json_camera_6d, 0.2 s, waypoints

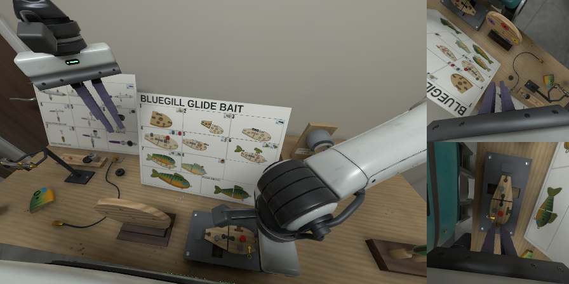R 113 240 345, 9 70 71, 12 -71 69, 13. L -253 -44 363, 0 70 72, -80 43 -42, 13. Base. Head 7 46. Camera 458, 0 -69 -72
{"right": {"position": [0.113, 0.240, 0.345], "rotation": [-0.988, -0.027, 0.150, 0.125, -0.712, 0.691], "gripper": 0.013}, "left": {"position": [-0.253, -0.044, 0.363], "rotation": [0.604, 0.573, -0.554, -0.797, 0.432, -0.422], "gripper": 0.013}, "base": [0.000, 0.000, 0.000], "head": [0.121, 0.803]}

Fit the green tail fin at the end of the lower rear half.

{"right": {"position": [0.113, 0.231, 0.337], "rotation": [-0.988, -0.026, 0.151, 0.125, -0.712, 0.691], "gripper": 0.013}, "left": {"position": [-0.253, -0.044, 0.363], "rotation": [0.595, 0.578, -0.558, -0.804, 0.427, -0.415], "gripper": 0.013}, "base": [0.000, 0.000, 0.001], "head": [0.119, 0.804]}
